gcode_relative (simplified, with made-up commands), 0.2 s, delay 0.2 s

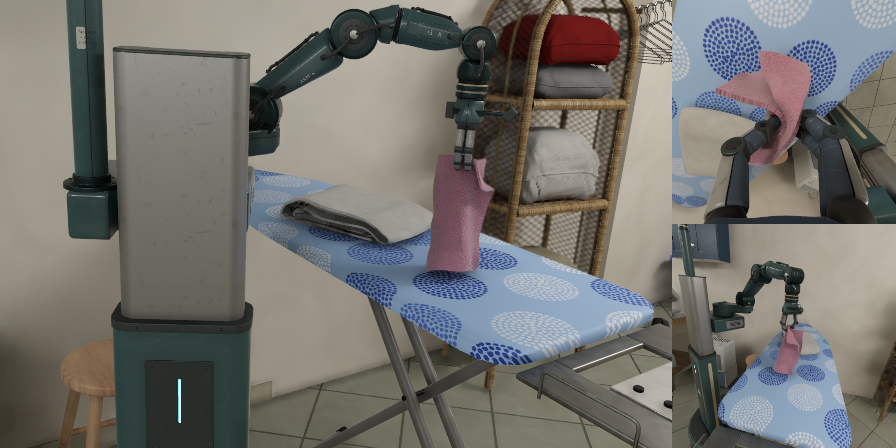R 128 -509 1129, 0 0 -100, -94 33 0, 4, tips 0 -10 123, 10 9 123, -10 9 123. Camera -1167 -163 1385, 95 -8 -29, -6 -100 6

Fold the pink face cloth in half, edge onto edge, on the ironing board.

G91 G1 X1.6 Y-1.2 Z0.3 A0.1 B0.0 C-11.8 S0.0
M100 (thumb) 0.0 1.7 -1.0
M100 (index) 0.0 -1.2 -0.2
